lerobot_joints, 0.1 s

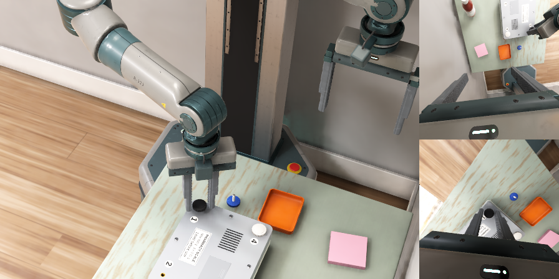R joints 77 -9 -94 63 79 -82 -141, 610 169 84, 0 -1 -100, -55 83 -1, 36. L joints 115 -24 104 118 71 77 91, 483 428 331, 0 0 -100, 0 -100 0, 128. Torso joints 759. Camera 1423 528 1212, -63 -27 -73, -40 91 2
{"right_j1.pos": 77.0, "right_j2.pos": -9.1, "right_j3.pos": -94.5, "right_j4.pos": 62.6, "right_j5.pos": 79.2, "right_j6.pos": -82.3, "right_j7.pos": -140.5, "right_grip.pos": 28, "left_j1.pos": 114.7, "left_j2.pos": -23.6, "left_j3.pos": 103.5, "left_j4.pos": 117.5, "left_j5.pos": 71.2, "left_j6.pos": 77.2, "left_j7.pos": 90.8, "left_grip.pos": 100, "t1.pos": 758.8}

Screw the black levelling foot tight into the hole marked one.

{"right_j1.pos": 78.0, "right_j2.pos": -9.0, "right_j3.pos": -95.9, "right_j4.pos": 62.8, "right_j5.pos": 81.1, "right_j6.pos": -81.2, "right_j7.pos": -166.5, "right_grip.pos": 28, "left_j1.pos": 114.8, "left_j2.pos": -23.6, "left_j3.pos": 103.5, "left_j4.pos": 117.5, "left_j5.pos": 71.1, "left_j6.pos": 77.2, "left_j7.pos": 90.8, "left_grip.pos": 100, "t1.pos": 758.4}
